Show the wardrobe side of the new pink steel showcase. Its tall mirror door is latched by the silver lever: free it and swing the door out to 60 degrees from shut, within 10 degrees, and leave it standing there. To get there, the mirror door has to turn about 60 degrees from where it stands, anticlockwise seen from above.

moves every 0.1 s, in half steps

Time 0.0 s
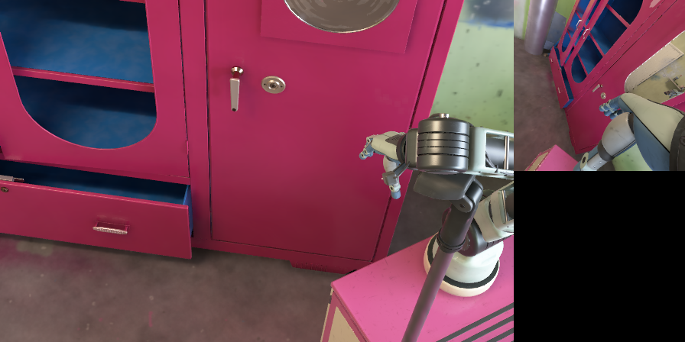C553 R563787468499600500454500589080t513490603i518589604m503590605r489590602l476588586e660797476

hold
R500498503
R491494518501502502500
R481490542503502503500e493492519
R473494570505504503500e491486536
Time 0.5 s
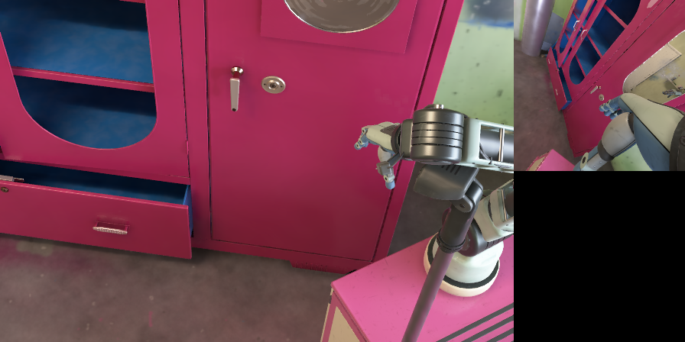C553 R560786475498600501455498589080t513490603i518589604m503590605r489590602l476588586e659796478

R467500597510506499500e489482546
R459506622514508498500e483480557
R449514646517508496500e476478568
R440526661522506492500e469478574
R433542671528504487500e459480582
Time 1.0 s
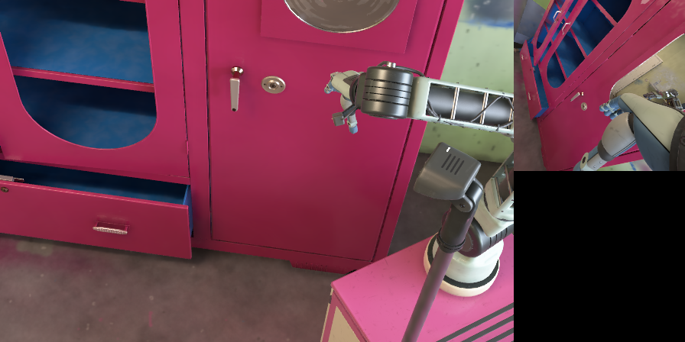C553 R547790513503598517461486591080t513490603i518589604m503590605r489590602l476588586e653790495

R428558672531500484500e452482586
R421574672533494477500e443488588
R417590665536490472500e435494587
R414606649538484468500
R413620629538478465500
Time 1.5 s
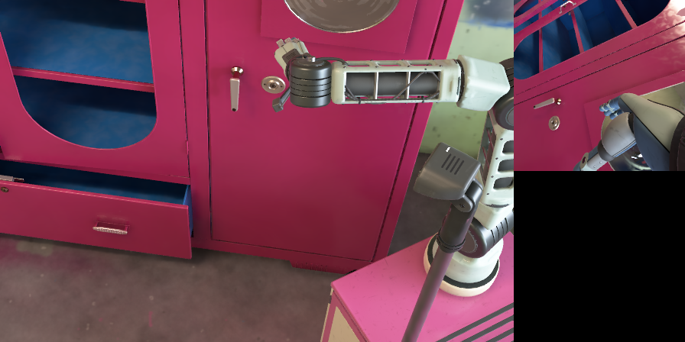C553 R528810555522586545449470581080t513490603i518589604m503590605r489590602l476588586e636787519

R412632612537472463500e416512571
R414640587534466460500e415518557
R420644560533462459500e415522549
R430644544529462460500e419526543
R438642526524462461500e421528536
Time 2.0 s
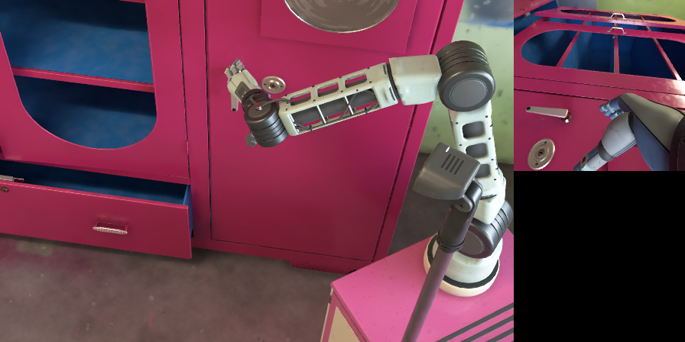C553 R505848579530556577418475551080t513490603i518589604m503590605r489590602l476588586e613793536

R448632513520462462500e428528527
R460616503517466467500e440526519
R472602495514470473500e449524514
R481580493509476479500e461520510
R489554493505484485500e473514505
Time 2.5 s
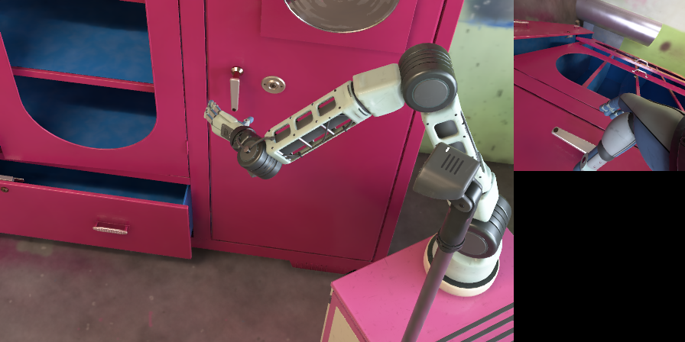C553 R494880581517535592402498520080t513490603i518589604m503590605r489590602l476588586e597800541

R496528495503492492500
R500510497
hold
R502496499
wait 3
R502496499
R503494497
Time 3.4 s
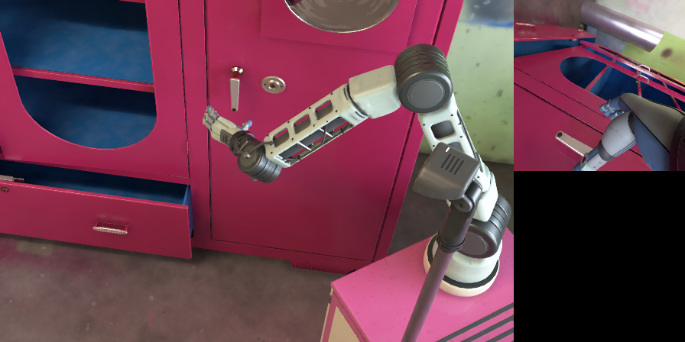C553 R493882580516534593402500517080t513490603i518589604m503590605r489590602l476588586e595801541

hold
hold
hold
R502504509t500508501i500492501m500492500r500492500l500494503
R504512520504500499500t500512501i500488501m500488500r500488500l500491504
R507522536512498498500t500512501i500487500m500488500r500488500l500492504
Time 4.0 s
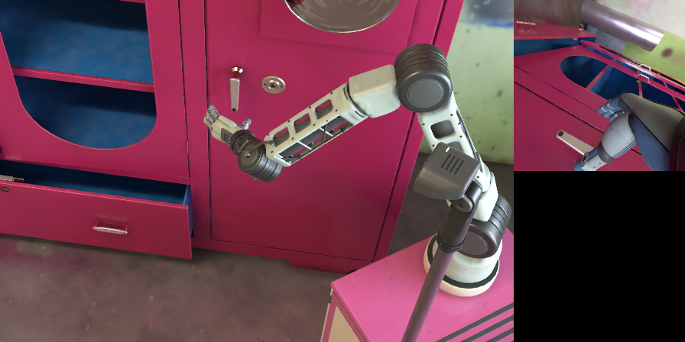C553 R494883582516534593402500517077t513494604i518583605m503585605r490585602l476584588e594801542

R507528549519498497500t500512500i500489500m500488500r500488500l501494503
R510532565525498495500t500505500i500498500m500499500r500494500l501494502
R511530572526498496500t501520498i500490500m500494499r500494500l500492501
R512524569517498499500t500504500i500496500m500495500l500496501
R512518561t501516498i500490499m500493499l500497500
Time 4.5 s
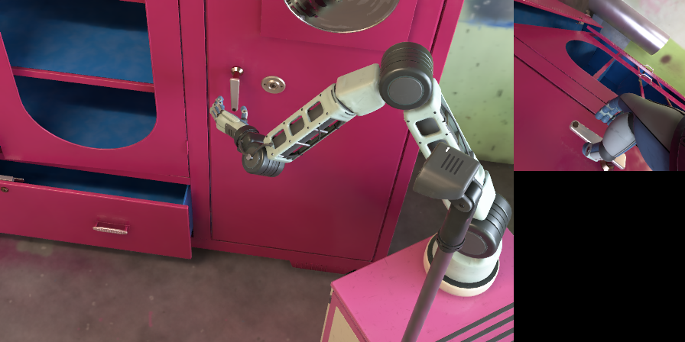C553 R496891600515514598401500516040t513516604i518567605m503571605r490570602l477572592e588807549

R509510545t500495500i500501500m500498500l500499500
R506504529
R505502515
hold
hold
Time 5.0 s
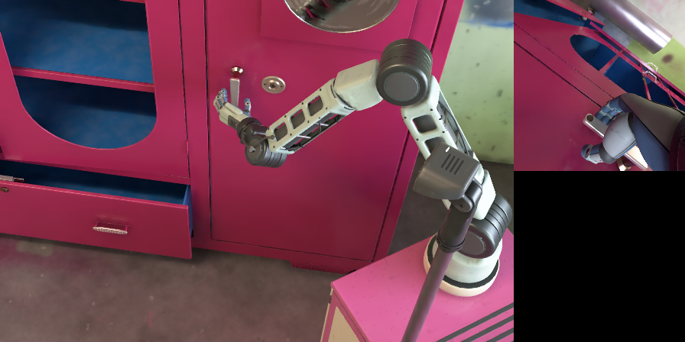C553 R497893607515514598401500515044t513511604i518568605m503569605r490569602l477571592e587808552

hold
R501498502500502500500t500508500i500492500m500492500r500492500l500492500
R500500506501502502500t500512500i500488500m500489500r500488500l500488500
Rt500511500i500488500m500488500r500488500l500489500
R498498501500500503500t500510500i500487500m500489500r500487500l500489500
R497496500501500507500t500509500i500494500m500490500r500494500l500494500
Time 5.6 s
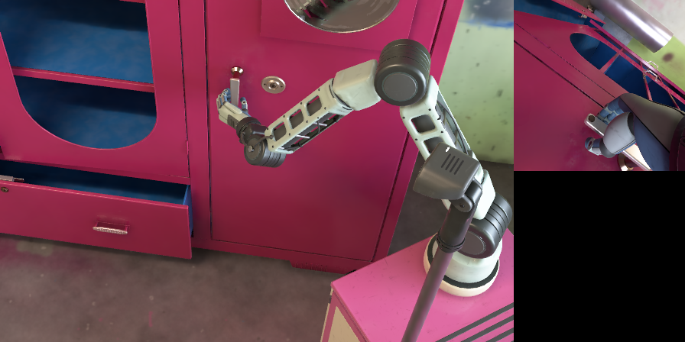C553 R497893608516514598401499516018t513523604i518554606m503555605r489555603l477557592e587808553

R494498500502500512500t500505500i500494499m500495500r500494500l500494500
R492496499501500517500t500503500m500496500l500496500
R486494499504500523500t500502499m500499500r500493500l500493500
R480494501506500529500t501515495i500493498m500497499
R477494501506500535500t503528488i499487495m500495497l501497499
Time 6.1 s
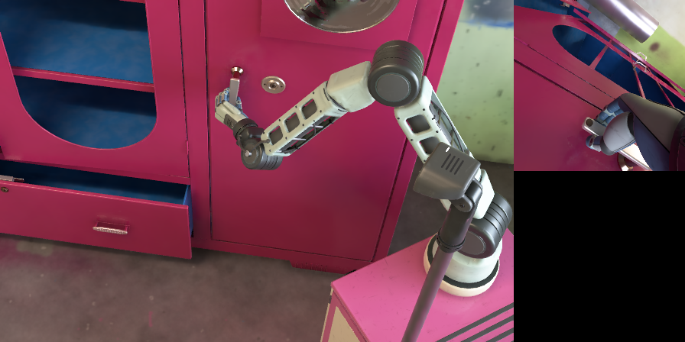C553 R494893609514514598403481516008t513526604i518547604m503548605r489546603l476550593e583811555

R479490500504500536500t504532484i499486493m500493496l501496499
R479490500507500536500t503525488i499490495m500496498
R479488497507500536500t502521490i499489495m500498499r500499500
R480486496506498532500t502519491l502494498
R485486497505498527500t502518492i501490496m500500501
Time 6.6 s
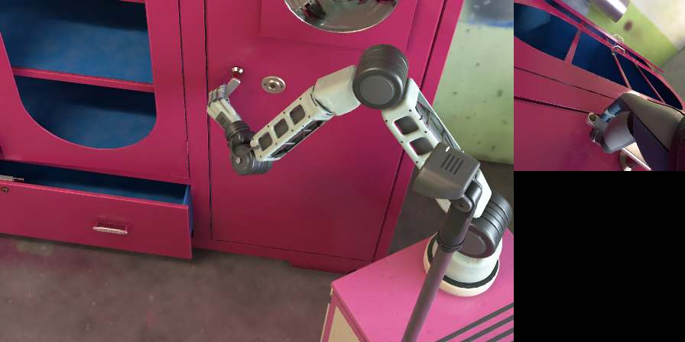C553 R488891610509512599414451514000t513534602i515544603m503542602r489544603l476551593e576817558

R490488495504500523500t502516493m500501501
R493490495503500516500t501514495i501492497l501496499
R495494494502500509500t500512496i499494498m500502501
R498496494501500504500t500510496i499495498l500496499
Rt500509497m500502501
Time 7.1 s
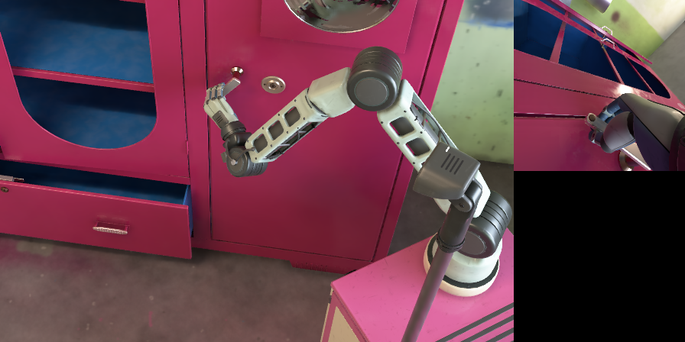C553 R486889611508511599421441513000t513533603i518544604m503544603r490544603l476550592e574820559

Rt500507498i499496499
hold
Rt500513495i499494498m500499500
R501498492t503526487i499486493m500496498
R501496489t505535477i499481488m501492495l501495499
R499496480501496502500m501494496
R498496470i497481490m500495498r500498500
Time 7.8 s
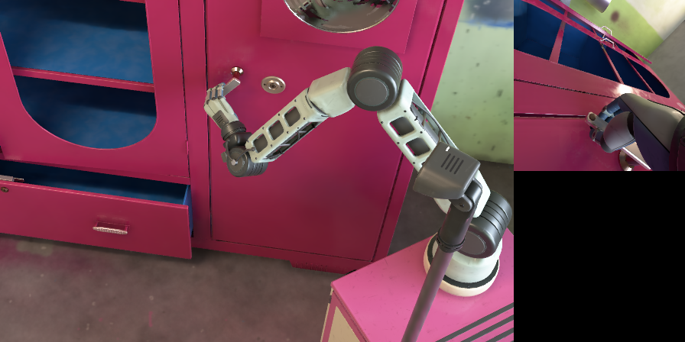C553 R486889611507511599421440512000t514535602i518543603m504539600r490544603l476551592e574820559

R497496460500494500500t504532479i498480489m500497499l501493498
R497496447500492500500t505534477i498481490r501493497l501494498
R498496439501490502500
R500496448501490502500i498479489m500497499r501494497l501496499
R501496449498488501500r501497499l501497500
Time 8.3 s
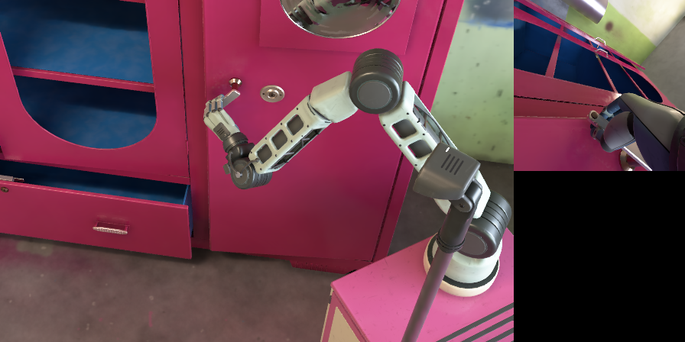C553 R485889599500511599420440506000t514537601i518544604m504539601r490540601l476549592e575818555

R503498442498486501500i498478488
R506498437500486500500
R506498437500488500500l501496499
R508498441501488502500t505531479
R508498448501488502500l502496499
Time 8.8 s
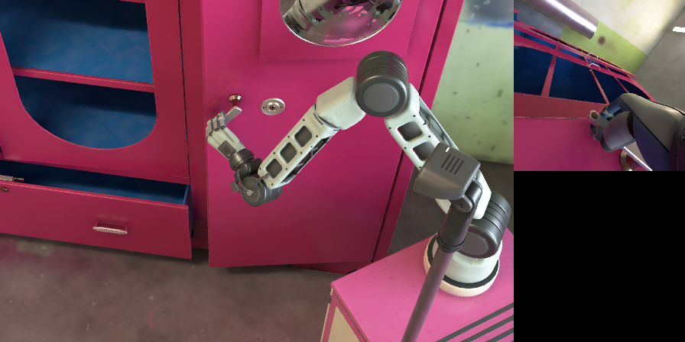C553 R486889585489511599420440498000t514538601i518544604m504538601r490540602l476549592e576814550

R508498457500490500500
R507498462500492500500
R507498468500494500500
R505498475501494502500
R506498482
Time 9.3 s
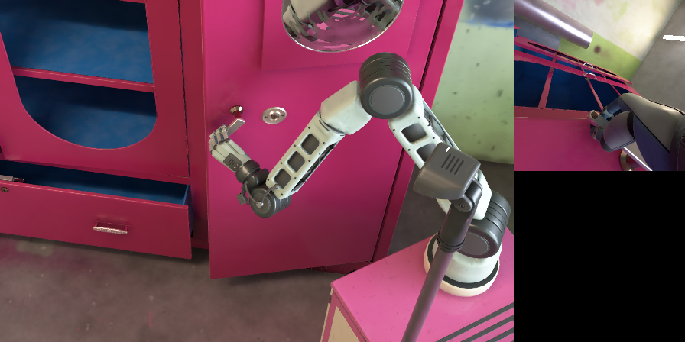C553 R487889575480511597420440491000t514538601i518544604m504538601r490540602l476549592e578813547

R504498489500498500500i498477487r500498499
R502498493
hold
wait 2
R500498497t502517491i499488494m500499499r500499500l501498500
R502498496t500499500i500499500m500499500r500499500l500500501
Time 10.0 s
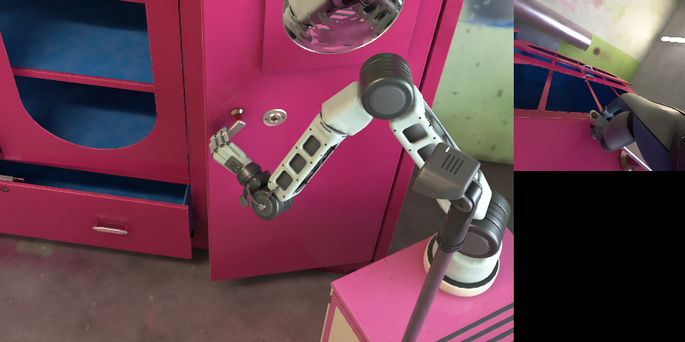C553 R487889573478511597420440489000t514537601i518544604m504538601r490540602l476549592e578812546

R502498493t500499500i500501500m500502500r500501500l500501500
R502498493t500498500i500502500m500503500r500503500l500502500
R502500493t500498500i500503500m500505501r500504500l501501499
R502498493t499491501i500509500m500512502r500513501l501509499
R502496493t499478502i500518500m500517503r500522501l501515500
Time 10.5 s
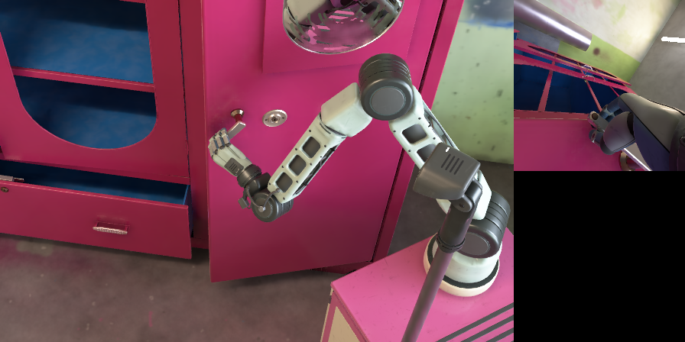C553 R488889571479511597420440489002t514532602i518550605m504545602r490547602l476553592e578812546

R503496495t499473503i500524501m500526503r500525500l499522500
Rt499474502i500524501m500526503r500525499l499520498
Rm499520501l501512497
Rm499511500r500509499l502507497
Rl501504498
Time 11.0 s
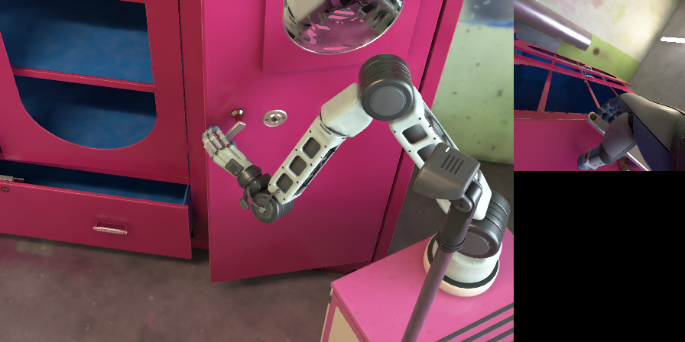C553 R488889571479511597421440489064t512501605i518579606m504577606r490578602l476577591e578812545

R502498496m500502500
R504498486
R505498475
R506496458
R507492447500502500500
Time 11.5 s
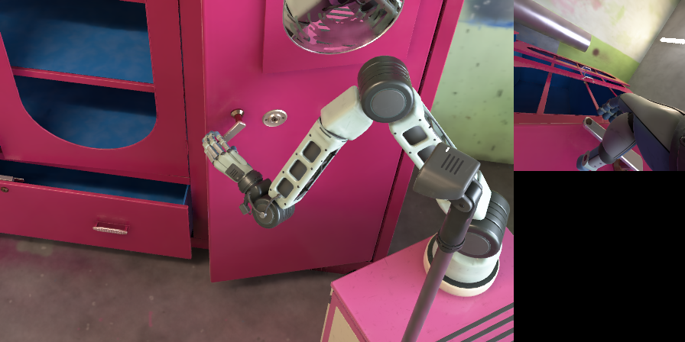C553 R488889565478511597421440489067t512499605i518580606m503579605r490580602l477578591e577812543

R497478434499508496500
R483462433499514490500
R470448452499522483500
R461444478497528481500
R459446493497530479500
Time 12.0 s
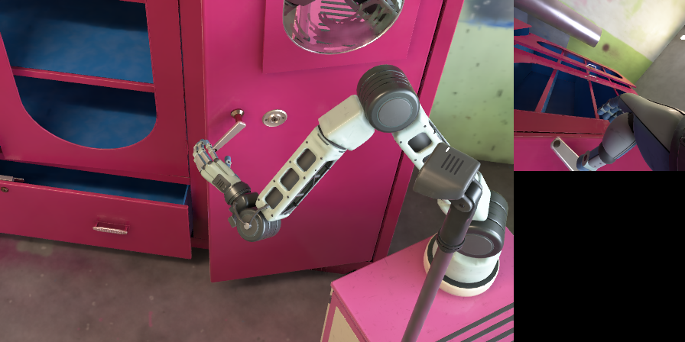C553 R484881553493514599415448501067t512499605i518580606m503580605r490580602l477578591e577811535

R461450504497532479500
R465452511497532479500
R466456516499530477500e472522501
R466456519499530477500
R468456524497530479500
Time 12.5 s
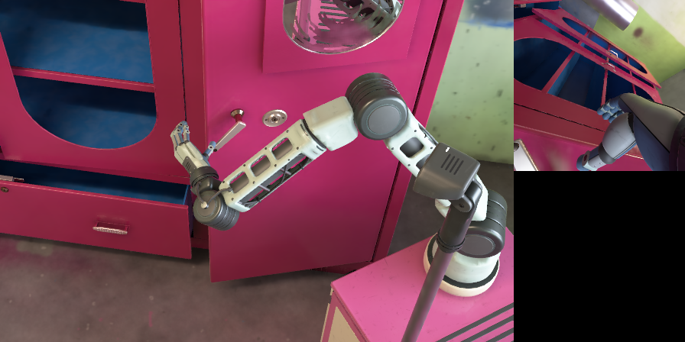C553 R474867555528514595410469531067t512499605i518580606m503580605r490580602l477578591e571815534

R472456526497530479500
R475460529497532479500
R479460534499532477500
R486460539499530477500
R499458551497530479500
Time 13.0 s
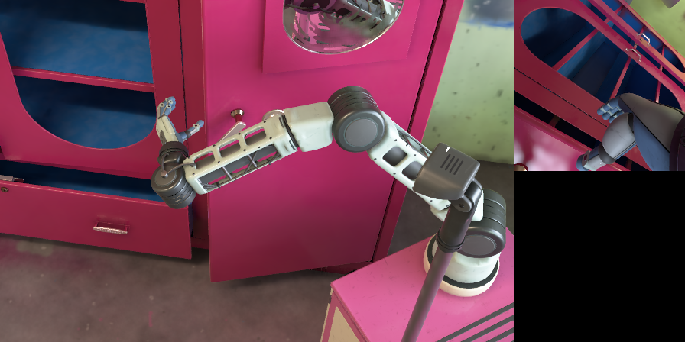C553 R468857563554508584417487555067t512499605i518580606m503580605r490580602l477578591e561825533

R514458556499528480500e485516497
R540464556499522483500e510490499
R559472547500516487500e531466497
R567482538e544456499
R559492520
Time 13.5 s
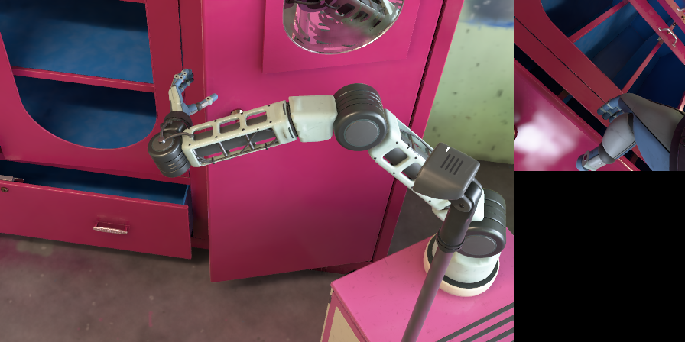C553 R479849577571500570430500571067t512499605i518580606m503580605r490580602l477578591e565821533

R547498509
R534500503
R518498500
hold
hold
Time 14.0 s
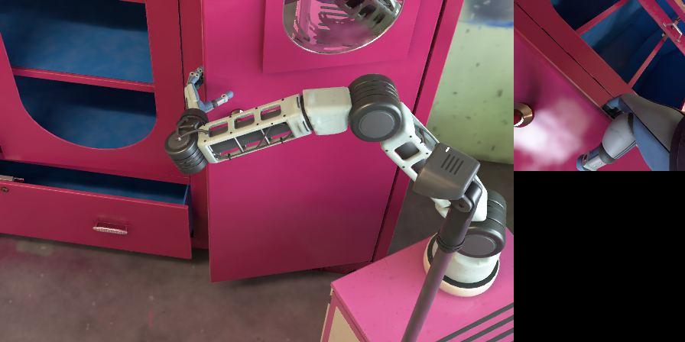C553 R486849579571500570430500571067t512499605i518580606m503580605r490580602l477578591e570815533

R503498497t500503500i500497500m500496500r500495500l500496501
R503498492t500511500i500489500m500488500r500488500l500495501
R505496485500498500500t500511500r500494500
R507496478500496500500t500504500i500499500m500499500r500496500l499500500
R509496471501494502500t501520497i499491499m500495499r500497500
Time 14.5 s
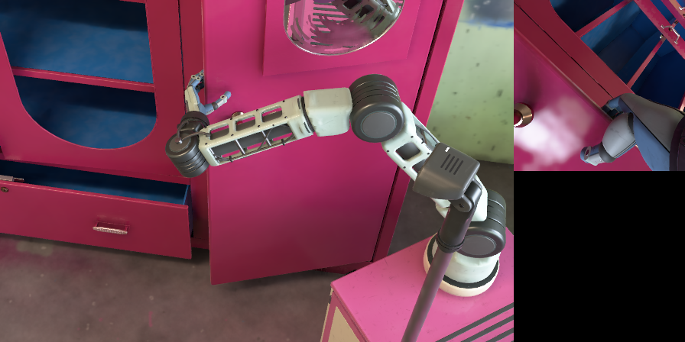C553 R486849576570500571429501570048t512509605i518570606m503570606r490571602l478574592e571815532

R511498464501492502500t503535491i499482497m500490498l499500500
R512496456500490500500t504541485i499476495m500485497
R516496447500488500500t499486502i500504501m500503501l499496500
R519496442498486501500t499482502i501506501l499495500
R522496436500484503500t499481501i501506501m500508501l499495499
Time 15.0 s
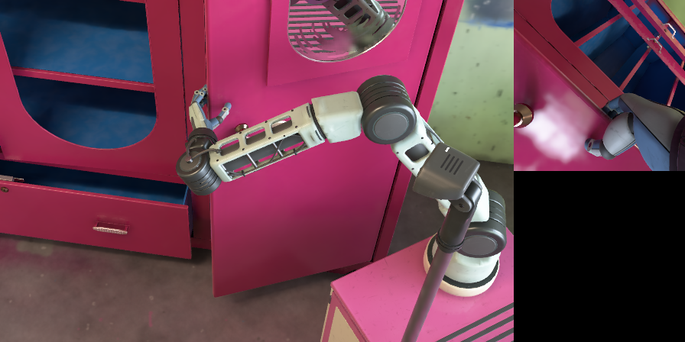C553 R488849566564500577423500564031t513520604i517565605m503564605r490568602l477573592e576810528

R527496430501482502500t500491500i500502500m500503500
R531496426500482500500t500500499m500500499l498498497
R535496418500480500500t500504500i500499500m500499500
R541496412500480500500l499498498
R546498409498478501500
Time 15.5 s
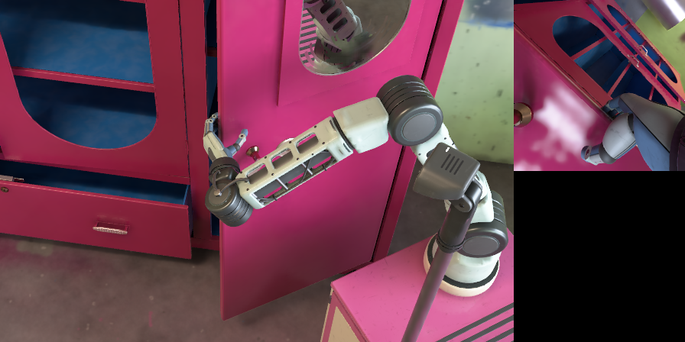C553 R497849544548500587413501548045t512510604i518568606m503568605r490568602l476570590e587803521

R550498410498478501500l500498500
R554498415501478502500l500500501
R556498415501478502500l501499502
R556498424500480500500l501500502
R555496429500482500500l501498501
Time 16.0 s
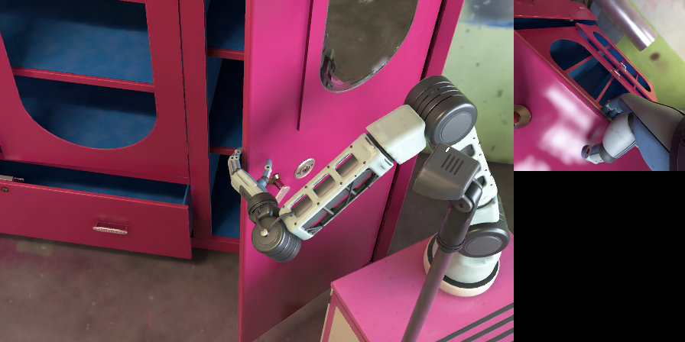C553 R510849521529500596404500529044t512511605i518568606m503568605r490568602l477569591e600796515

R553498439500484500500l500500501
R550498444500484500500
R546498453500486500500
R542498459500488500500
R537498466500490500500
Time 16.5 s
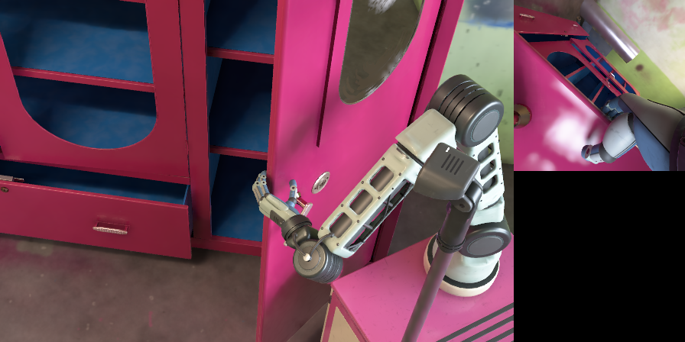C553 R522849507515500599401500515044t512511605i518568606m503568605r490568602l477570592e611793512

R532498470500490500500
R527498477498492501500
R523498481498494501500
R517498486
R512498490500498500500
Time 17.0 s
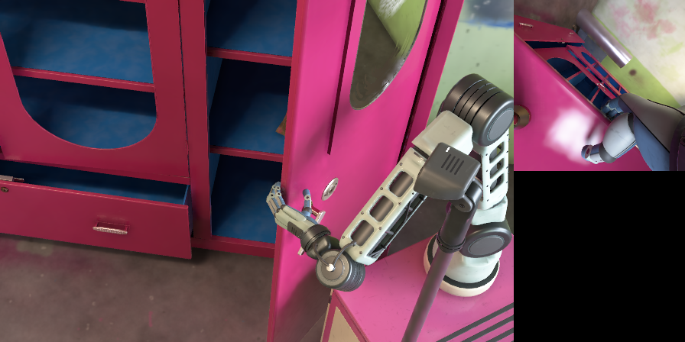C553 R529849501508500600400500508044t512511605i518568606m503568605r490568602l477570592e617791511

hold
hold
hold
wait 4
R496500493t500492500i500508500m500509500r500508500l500508499
R490500485t500491500
